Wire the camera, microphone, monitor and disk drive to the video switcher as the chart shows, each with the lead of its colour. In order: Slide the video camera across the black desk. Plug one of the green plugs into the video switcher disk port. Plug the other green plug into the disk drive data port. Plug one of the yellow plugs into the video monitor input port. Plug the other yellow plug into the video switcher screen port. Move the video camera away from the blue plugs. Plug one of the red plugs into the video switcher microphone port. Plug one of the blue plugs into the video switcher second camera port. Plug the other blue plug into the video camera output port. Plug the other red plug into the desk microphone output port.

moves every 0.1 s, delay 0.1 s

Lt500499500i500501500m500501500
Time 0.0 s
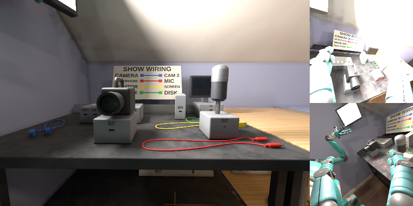C507 R569464299409507540540541582126t500425646i512574647m488574647e627499212 L449439328541506591588470462126t500575645i512426647m488426647e420511274

L502504502498500501500
L504511504496499504500
L507519508493499507500t500496501i500503501m500503501
L510527511490498509500t500489504i500509503m500509503
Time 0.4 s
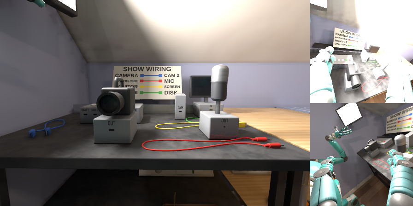C507 R569464299409507540540541582126t500425646i512574647m488574647e627499212 L450443330540512591589472464126t500574646i512427647m488427647e420511274

L512531513487497510500t500497501i500502501m500502501
L512532513486497510500t500487504i500510503m500510503
L513532513487497509500t500502497i500500498m500500498e494494501
L513533514486497509500t500502497e485490500
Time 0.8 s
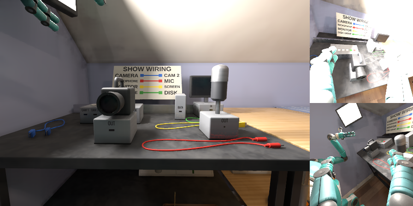C507 R569464299409507540540541582126t500425646i512574647m488574647e627499212 L455456335534534588594479472113t500564649i512434649m488434649e420510274

L512532514486497509500t500504496i500498497m500498497e481483502
L512532514485496509500t500499500i500499500m500499500e482480503
L513532513485496508500t500486502i500510502m500510502e486477505
L513532513485495508500t500494501i500504501m500504501e490475507
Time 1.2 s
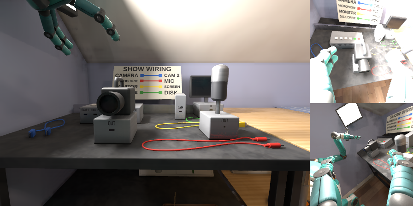C507 R569464299409507540540541582126t500425646i512574647m488574647e627500212 L460471341523555580597487481116t500566646i512433647m488433647e413504275

L513533514485495508500t500487501i500510501m500510501e495475509
L513532514485495507500t500503498i500499498m500499498e502476510
L512531514485495506500t500503498i500500498m500500498e512484511
L512530513485495506500t500501500i500501500m500501500e519491511
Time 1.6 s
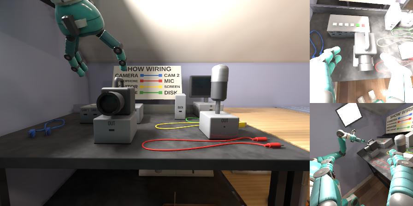C507 R569464299409507540540541582126t500425646i512574647m488574647e627499212 L465486347510574567599495491099t500557647i512441648m488441648e411493278

L510525511488496505500t500487501i500511501m500511501e519493510
L507516507492497503500t500495500i500504500m500504500e511493506
L504508503496498501500t500504499i500498499m500498499e504494503
L501504501t500509499
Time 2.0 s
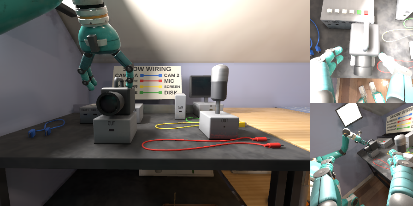C507 R569464299409507540540541582126t500425646i512574647m488574647e627499212 L469494351502583555600500497088t500552646i512447648m488447648e418489282

Lt500510499
hold
Lt500501500
L501503502t500499500
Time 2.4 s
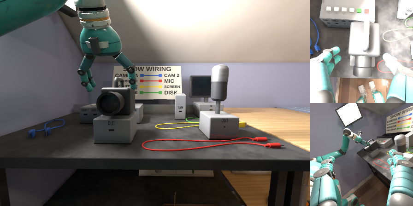C507 R569464299409507540540541582126t500425646i512574647m488574647e627499212 L469495351501584554600500498104t500562645i512441647m488441647e418489282

L502508506t500498500
L503514511
L504518514
L504517513
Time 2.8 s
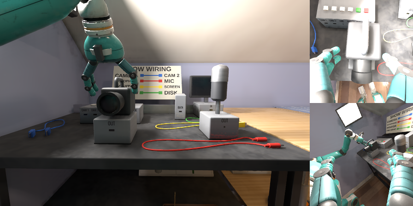C507 R569464299409507540540541582126t500425646i512574647m488574647e627499212 L470500354501584554600500497102t500560645i512441647m488441647e419490282

L504513509
L503508505
L501504502
hold
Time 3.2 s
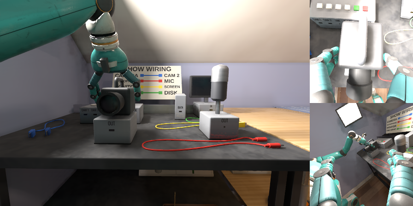C507 R569464299409507540540541582126t500425646i512574647m488574647e627499212 L471505358501584554600500497102t500560645i512441647m488441647e421492283

Lt500499500i500501500m500501500
Lt500495500i500505500m500505500
hold
Lt500496500i500505500m500505500
Lt500497500i500505500m500505500
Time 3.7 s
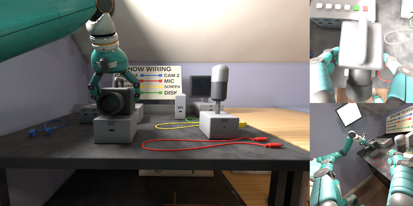C507 R569464299409507540540541582126t500425646i512574647m488574647e627499212 L471505358501584554600500497095t500557645i512445647m488445647e421492282

Li500505500m500505500
Lt500498500i500505500m500505500
Lt500497500i500505500m500505500
Lt500496500i500501500m500501500
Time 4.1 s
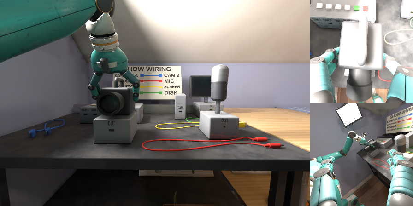C507 R569464299409507540540541582126t500425646i512574647m488574647e627499212 L471505358501584554600500497087t500554645i512450647m488450646e421492282

Lt500496500m500499500
Lt500496500i500499500m500499500
Lt500496500
Lt500501500i500501500m500501500
Lt500487500i500513500m500512500
Lt500473497i500524499m500523499
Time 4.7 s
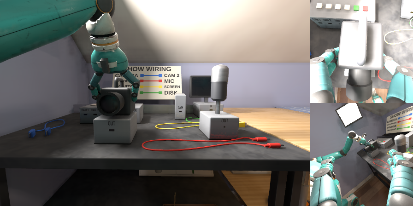C507 R569464299409507540540541582126t500425646i512574647m488574647e627499212 L471505358501584554600500497083t500550645i512449646m488449646e421492282

Lt500463493i500530497m500530497
hold
Lt500463492i500530496m500530496
L500498500
L500495500
L496491499
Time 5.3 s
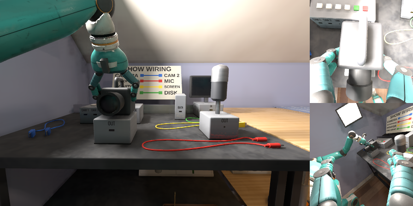C507 R569464299409507540540541582126t500425646i512574647m488574647e627499212 L471505358501584554600500497078t500547645i512452647m488452647e421492282

L490488498
L482487496
L476487494
L474490492
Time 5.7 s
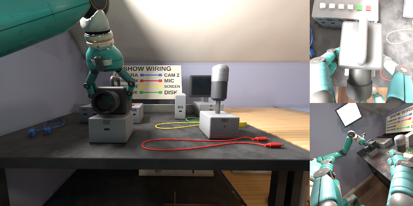C507 R569464299409507540540541582126t500425646i512574647m488574647e627499211 L467504357501584554600500497078t500547645i512452647m488452647e418492281

L474488490e478499491
L474488490e478499490
L474490491e479500490
L476496492e481502489
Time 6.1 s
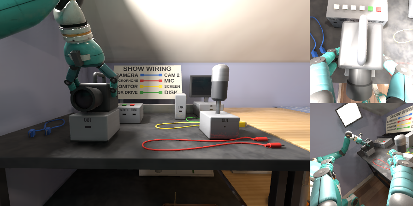C507 R569464299409507540540541582126t500425646i512574647m488574647e627499211 L456501354502584555600500497078t500547645i512452647m488452647e410493277

L478496494e484502490
L485498495e488502492
L493502496e493504494
L499502497e497503497
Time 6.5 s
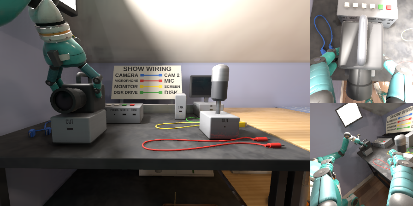C507 R569464299409508540540541582126t500425646i512574647m488574647e627499211 L446502352501584554600500497078t500547645i512452647m488452647e403494273

L500500498e498502498
Le499500499
hold
hold
L500497498
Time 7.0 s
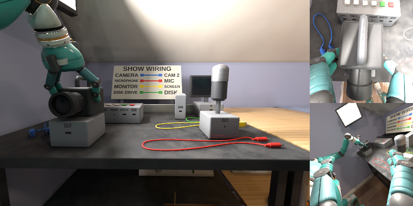C507 R569464299409508540540541582126t500425646i512574647m488574647e627499211 L446504352501584555600500497078t500547645i512452647m488452647e403496272

L500498498
L500498498
L500503499t500472496i500523498m500523498
Lt500490500i500508500m500508500
Lt500501500i500499500m500499500
Lt500502500i500498500m500498500
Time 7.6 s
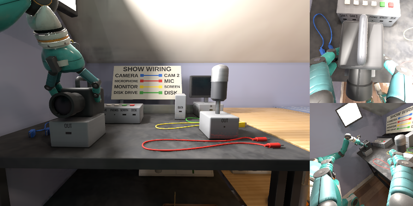C507 R569464299409507540540541582126t500425646i512574647m488574647e627499212 L446505352501583555600500497080t500548646i512451647m488451647e403496273

Lt500503500i500497500m500497500
Lt500504500i500496500m500496500
Lt500513500i500489500m500489500
Lt500510500i500492500m500492500
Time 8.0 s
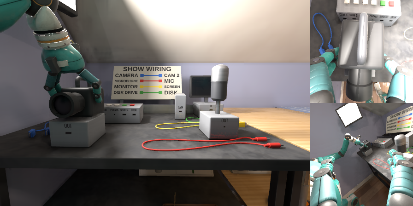C507 R569464299409507540540541582126t500425646i512574647m488574647e627499212 L446505352501584555600500497088t500552646i512447647m488447647e403496273

hold
hold
hold
hold
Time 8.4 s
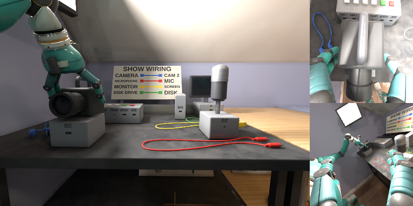C507 R569464299409507540540541582126t500425646i512574647m488574647e627499212 L446505351501584555600500497103t500561646i512441647m488440647e403496272

L500499499
L500492495
L500484489
L502476480502500498500e487487496
L504473470504500496500t500498500e476482490
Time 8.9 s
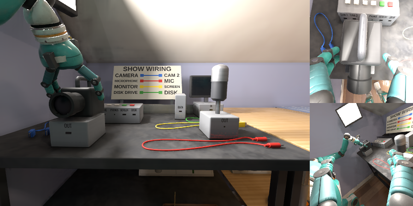C507 R569464299409507540540541582126t500425646i512574647m488574647e627499212 L446502349501584555600500497104t500561646i512441647m488440647e402495273

L509478456507500491500t500499500i500501500m500501500e475495483
L515489447508499487500t500495500i500504500m500504500e481516478
L520514449504498484500m500505500e490535475
L522538458498497482500t500492500i500508500m500508500e497547471
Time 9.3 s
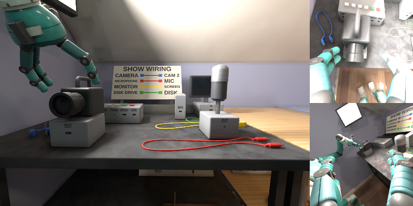C507 R569464299409507540540541582126t500425646i512574647m488574647e627499212 L450493332511577562599488498101t500559646i512442647m488441647e393494266

L521555467495497483500t500491500i500511500m500511500e501553465
L516560474494498485500t500492500i500512500m500512500e501550458
L509563476495498488500t500494500i500512500m500511500
L502565476497498491500t500495500i500507500
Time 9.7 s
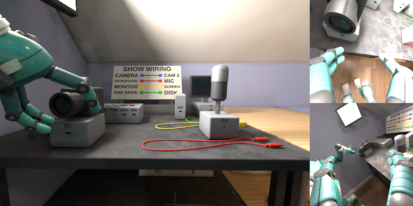C507 R569464299409507540540541582126t500425646i512574647m488574647e627499212 L459513317527576560594465503080t500550646i512452647m488453647e392515251

L496565476500497494500t500494500i500505500m500505500
L491564476501497497500t500493500i500505500m500508500e495525432
L488564476501497498500t500492500i500505500m500505500e496517432
L486563475502497498500t500489500i500508500m500508500e500512434
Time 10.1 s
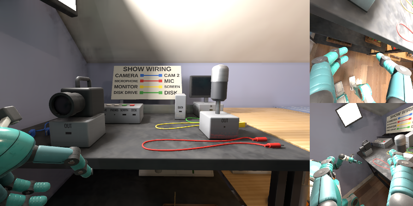C507 R569464299409507540540541582126t500425646i512574647m488574647e627499212 L458541307532574560589456507066t500543646i512460647m488461647e391531224

L485560470502495499500t500489500i500505500m500505500e504508433
L483555464502492500500t500495500i500505500m500505500e508504432
L481547455501489500500t500495500i500505500m500505500
L480540448501487500500t500499500i500501500m500501500
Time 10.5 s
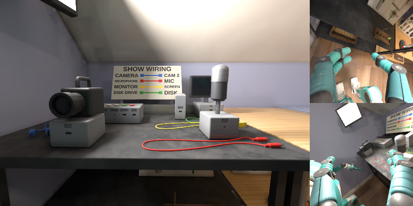C507 R569464299409507540540541582126t500425646i512574647m488574647e627499212 L451567294528572564588454513048t500532646i512467647m488468647e393534195

L479532444501485501500t500490498i500506499m500506499
L479528442500484501500t500498500i500503500m500502500e544487420
L479526441500483501500t500491498i500507499m500507499e560483421
L478526441500483502500t500503500i500501500m500500501e564477431
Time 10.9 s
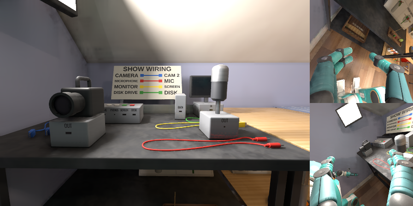C507 R569464299409507540540541582126t500425646i512574647m488574647e627499212 L442581271514571569583454530037t500526645i512472646m488472646e405530162

L479524445500485502500m500499500
L483521453500487502500t500505501
L488515467500490501500
L493509480500494501500i500499500
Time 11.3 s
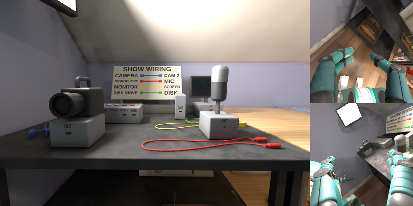C507 R569464299409507540540541582126t500425646i512574647m488574647e627500212 L433592248497571570576456548038t500528645i512473646m488473647e428520139

L496504491
L499502498500499500500
hold
hold
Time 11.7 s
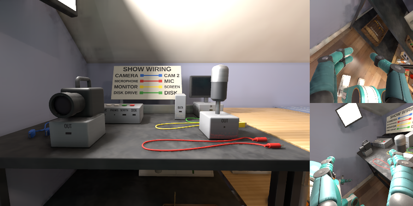C507 R569464299409507540540541582126t500425646i512574647m488574647e627500212 L431594243493571570573456552040t500529645i512472646m488472646e433518135

hold
hold
R499500502499500501500
R498500504498499503500
R498499506497499504500
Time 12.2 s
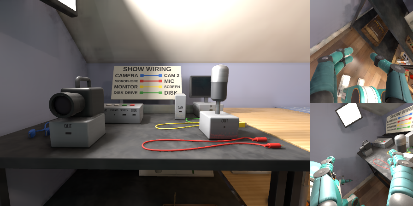C507 R569464299409507540539542582126t500425646i512574647m488574647e627499212 L431594243493571570573456552040t500529645i512472646m488472646e433518135

R497495507496499507500e503499506
R494489508495497512500e504500511
R493483511493496516500
R493479513490495519500
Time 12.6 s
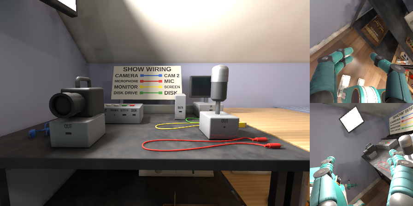C507 R567461302407497537530552580126t500425646i512574647m488574647e629500215 L431594243493571570573456552040t500529645i512472646m488472646e433518136

R493476515488494522500
R493474517486493524500
R494474521483492525500
R495474525480490526500
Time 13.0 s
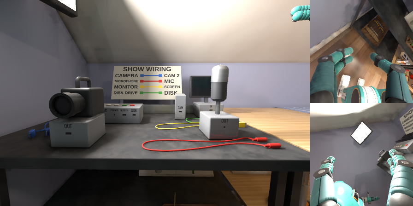C507 R564449309409473531502572569126t500425646i512574647m488574647e631502225 L431594243493571570573456552040t500529645i512472646m488472646e433518135

R495474529477489527500
R494476534473488527500e504498535
R492480538470486526500
R489484540469485525500
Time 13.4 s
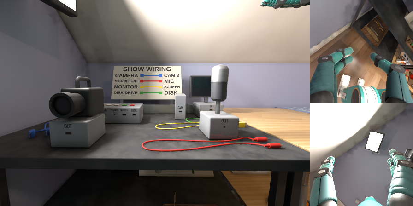C507 R562438322419450530461585535126t500425646i512574647m488574647e633502241 L431594243493571570573456552040t500529645i512472646m488472646e433518135

R483486538470485522500
R476490531475486517500
R469494521483488510500e491504538
R464497512491490505500
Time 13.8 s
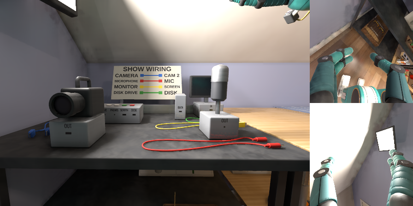C507 R554433337427442536435575490126t500425646i512574647m488574647e632501258 L431594243493571570573456552040t500529645i512472646m488472646e433518135

R461497507495491502500
R460495505494490501500e487500536
R464492510487488505500e485500536
R470491517478486510500e484500534
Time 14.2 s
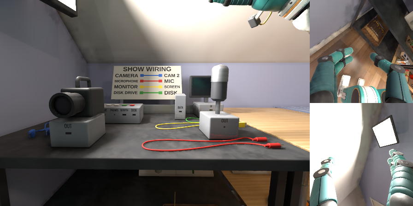C507 R537431340425442531434570472126t500425646i512574647m488574647e626503274 L431594243493571570573456552040t500529645i512472646m488472646e433518135

R472493522472485512500e483498533
R470495521470484512500
R466496519469483510500
R462498516469483508500
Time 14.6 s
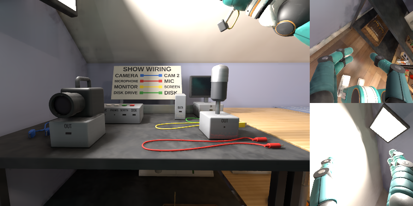C507 R524428349427443537436539434126t500425646i512574647m488574647e619503289 L431594243493571570573456552040t500529645i512472646m488472646e433518135

R459500512469483505500
R456502508469484503500
R455504504469485501500
R455506501469485500500
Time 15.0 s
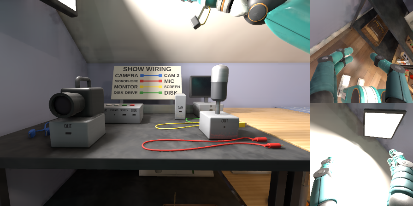C507 R506429354421456543454498411126t500425646i512574647m488574647e610497302 L431594243493571570573456552040t500529645i512472646m488472646e433518135

R457509497469486497500
R458511493470488495500
R461513490471490493500e480474521
R464515488471492492500e483471518
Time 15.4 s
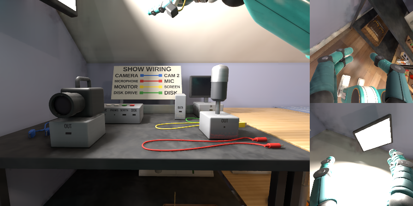C507 R487434352411479542469459414126t500425646i512574647m488574647e601488313 L431594243493571570573456552040t500529645i512472646m488472646e433518136

R468516486472494490500e486467515
R473517484474496489500e485467513
R479518484475498488500e485469511
R484519484476500487500e487467508
